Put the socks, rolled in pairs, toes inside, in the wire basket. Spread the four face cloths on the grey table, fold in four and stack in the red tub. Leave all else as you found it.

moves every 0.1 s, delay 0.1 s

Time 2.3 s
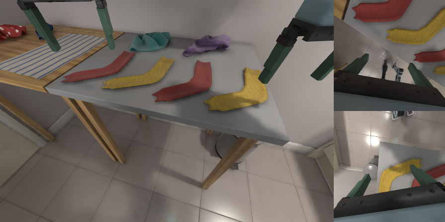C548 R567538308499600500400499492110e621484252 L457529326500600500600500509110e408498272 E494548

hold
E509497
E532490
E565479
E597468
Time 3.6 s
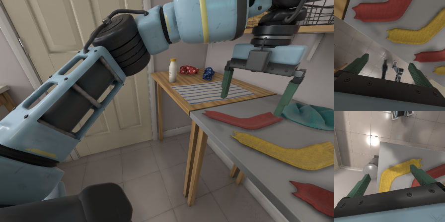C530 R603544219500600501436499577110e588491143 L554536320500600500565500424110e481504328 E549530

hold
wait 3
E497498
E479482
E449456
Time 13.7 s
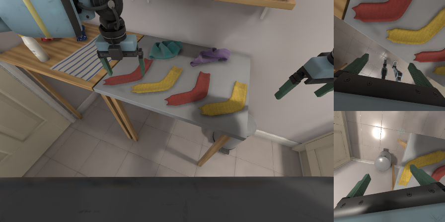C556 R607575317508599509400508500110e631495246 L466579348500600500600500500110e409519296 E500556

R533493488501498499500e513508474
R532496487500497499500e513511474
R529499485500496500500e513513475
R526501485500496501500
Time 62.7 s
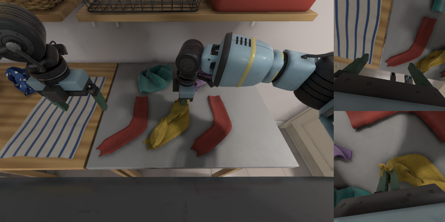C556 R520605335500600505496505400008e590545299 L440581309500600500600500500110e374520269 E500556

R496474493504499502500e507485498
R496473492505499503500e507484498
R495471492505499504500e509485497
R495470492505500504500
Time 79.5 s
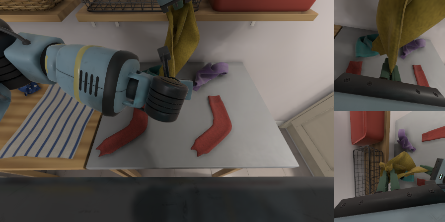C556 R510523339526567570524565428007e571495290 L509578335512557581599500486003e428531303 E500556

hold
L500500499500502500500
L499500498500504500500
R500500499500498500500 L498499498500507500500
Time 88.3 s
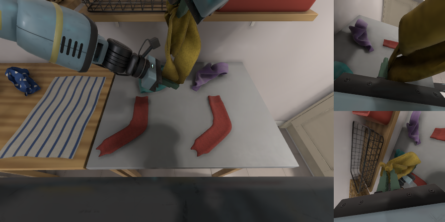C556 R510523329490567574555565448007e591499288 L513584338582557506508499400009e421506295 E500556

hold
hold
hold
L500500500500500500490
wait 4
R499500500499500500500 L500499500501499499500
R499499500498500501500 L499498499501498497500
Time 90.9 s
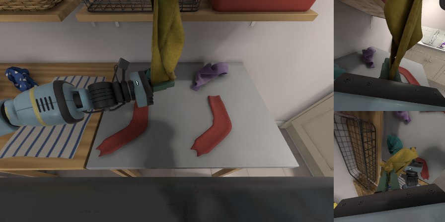C556 R503517330476582552535558426007e586502292 L508575332594507534534500406004e387563281 E500556

hold
hold
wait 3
R499500499498500500500 L500500500481499493500
R498501499497500501500 L500500500462497486500
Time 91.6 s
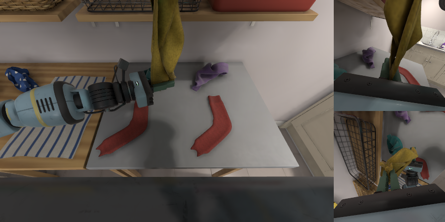C556 R503517330476582552535557426007e586502292 L508575332594507534534496406004e387564281 E500556

R498502499497500501500 L500500500455497484500
R499502499497500501500 L500500500455497483500
R499502499496500501500 L500500501456497483500
R499503499496501501500 L500500500456497484500
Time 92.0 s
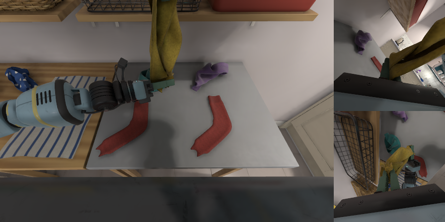C556 R502517329474584548534554423007e585503292 L508575332594507534529431434004e387564281 E500556

R499502500497501501500 L500500500456497484500
R499502499497500501500 L500500500456497484500
R499504499497500501500 L500500500456497484500
R499505499497500501500 L500500500455497483500
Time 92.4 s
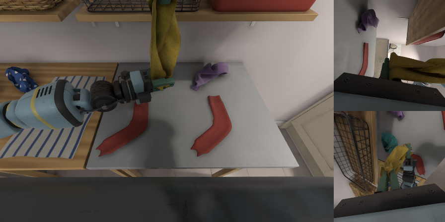C556 R502519329473586543533550420007e585504293 L508575332594507534509401495004e387565281 E500556

R499506499497500501500 L500501500456497483500e504526490
R499507499497500501500 L500500500456497484500e505528489
R499508499496500501500 L499501500456497484500
R499508498496500501500 L500500500455497483500
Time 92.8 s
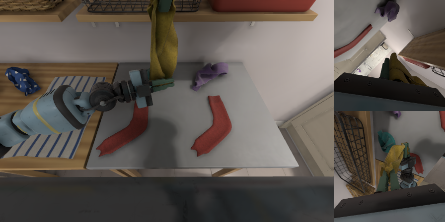C556 R501522329472588539532547418007e585506294 L508575332594507534485421559004e389573277 E500556

R498507498497500501500 L500500500455497483500
R498507498497500501500 L500500500459497485500
L500500500474498490500
R500501500
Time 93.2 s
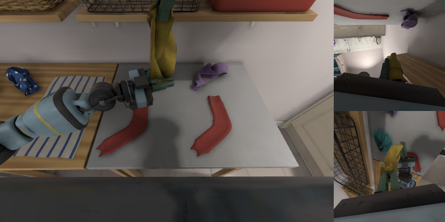C556 R500525328471589535531543415007e585508295 L508575332594507534469475592004e389576276 E500556

hold
hold
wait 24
R500503499499500501500 L500500500480499493500
R501506499 L500500500461498486500
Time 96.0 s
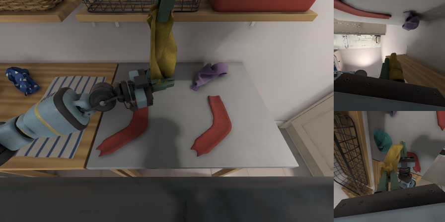C556 R500525328471589535531543415007e585509295 L508575332594507534468478592004e390577276 E500556

R501508499499500501500 L500501500455497483500
R500508499498499502500 L500501500455497483500
R500508499 L500500500455497484500
R501508500498500501500 L500500500455497484500
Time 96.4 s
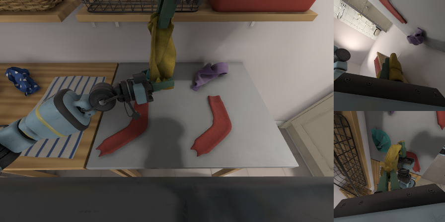C556 R500529328469589533531542415007e586511296 L508575332594506533467544584004e391580275 E500556

R500508499498500501500 L500500500455497483500
R499508499498500502500 L500500500455497483500
R500508499 L500501500454497483500
R500508499499500502500 L500500500455497483500
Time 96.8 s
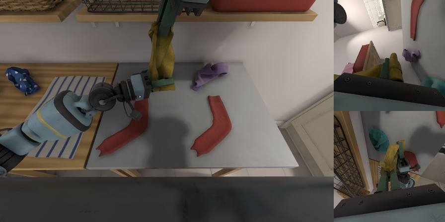C556 R500533327467589530530540414007e587514296 L508575332594507533482592533004e392583273 E500556

R500508499498500502500 L500501500455497484500
R500508500e503504500 L500500500455497484500
R500508499499499501500e503504500 L500500500454497483500
R500508499498499502500e504505500 L500500500455497483500
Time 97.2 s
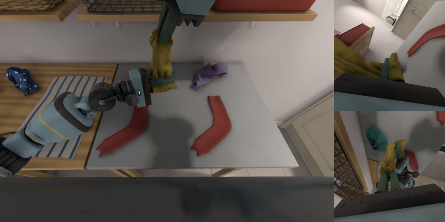C556 R500536327465589529529539413007e589516296 L508575332594507534506594465004e393586272 E500556

R500508499498500502500 L500500500455497483500
R500508500 L500501500458497485500
R500505500499500501500 L500500501474498490500
hold
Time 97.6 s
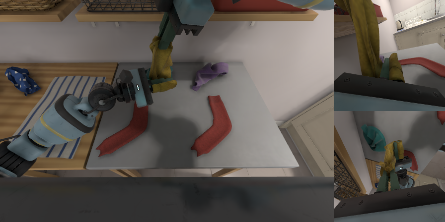C556 R500540327463589527529538412007e590519297 L508575332594507534526549417004e395590270 E500556

L500500500
hold
hold
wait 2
L501500500e494489505
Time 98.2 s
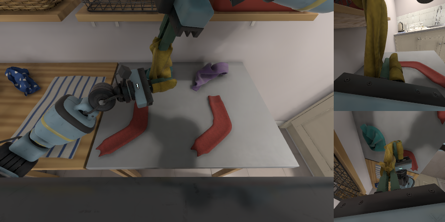C556 R500540327463589526529538412007e591519297 L508575332594506534529541414004e396590270 E500556

Le488477510
Le486472512
Le488471512
Le490471512
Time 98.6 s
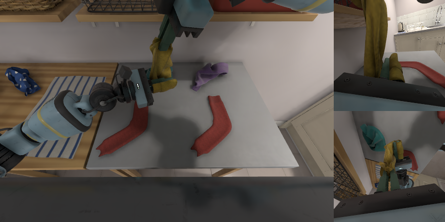C556 R500541327463589526529538412007e591519297 L508575332594506534529541414004e392582273 E500556

L500500499e492471512
L501501499499501500500e494472511
Le496474510
L500500500
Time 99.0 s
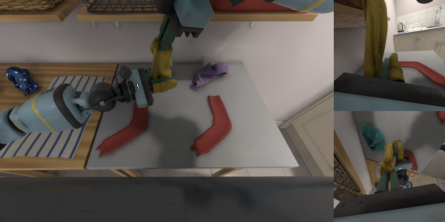C556 R500540327463589526529538412007e591519297 L508575332594506534528541413004e388570279 E500556

Le499491503
hold
hold
hold
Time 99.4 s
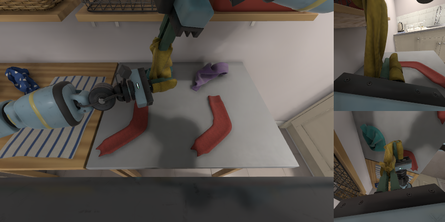C556 R500540327463589526529538412007e591519297 L508575332594507534528541413004e387564281 E500556

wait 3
R501504498 L501500499487499495500
R501510496499499501500 L500500499474498490510
R502512496499499502500 L500500500469498489503
R501512496499499502500 L500501500469498489500
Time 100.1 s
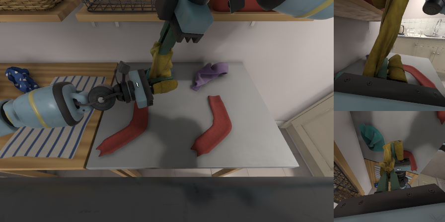C556 R501543326462589525529538412007e592521297 L508575332594507534533515407013e387563281 E500556

R501511496 L500500500470498489500
R501511497499499501500 L500500500470498489505
R501512498499499502500 L500500500470498489500
R501512498 L501500501470498489500
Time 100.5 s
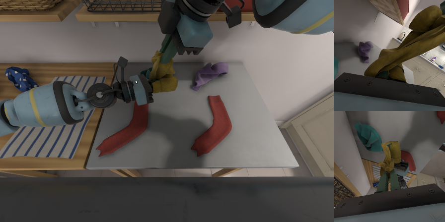C556 R501548325459588524529537412007e594525297 L508575332594507534534466412008e387563281 E500556

R500512498499500502500 L501500500470498489500
R500512498499499502500 L500499500470498489504
R501512498499499501500 L499500500470498489500
R501512499499499501500 L500500500470498489500
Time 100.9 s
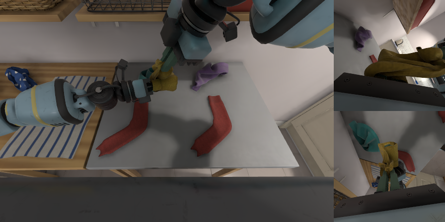C556 R501554324457587522529537412007e596529296 L508575332594507534527425440012e387563281 E500556

R500512499499499502500 L500500500470498489500
R500511499 L500500500472498489500
R500506500 L500500500484499494500
L500500500495500498503
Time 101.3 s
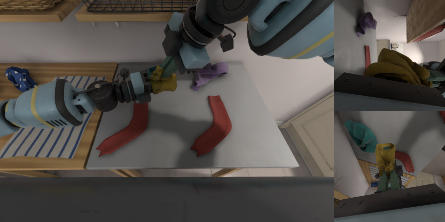C556 R501559323455587521529537412007e598533296 L508575332594507534515404478012e387563281 E500556

hold
hold
hold
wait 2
L500500500500500500493
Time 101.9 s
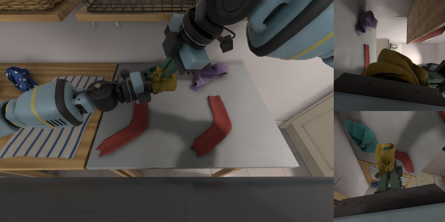C556 R501559324455587521529537412007e598533296 L508575332594507534514403480014e387564281 E500556

L500500500500500500493
L500500500500500500495
hold
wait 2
L500500500500500500490
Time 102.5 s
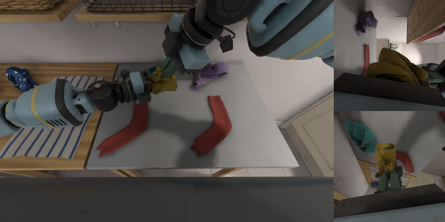C556 R501559323455587521529537412007e598533296 L508575332594507534514403480004e387564281 E500556

hold
hold
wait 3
R500502499 L500500500487499495500
R500503499 L500500500473498490500
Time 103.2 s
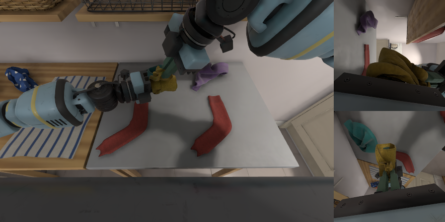C556 R501559323455587521529537412007e598533296 L508575332594507534513402482003e387564281 E500556

L500500500468498489500
R501501500 L500500500468498489500
R501501499 L500500500469498488500
R501502499 L500500500468498488500
